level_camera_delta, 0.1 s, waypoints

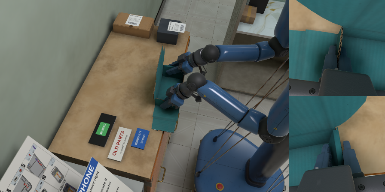R 131 997 911, -72 67 19, 23 -4 97, 25. L 96 1020 719, -50 86 12, 24 0 97, 7. Base. Camera 1040, 0 80 60, 100 -1 0

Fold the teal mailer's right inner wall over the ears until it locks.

R499502508502502498493 L500513498499500498493 B500500500
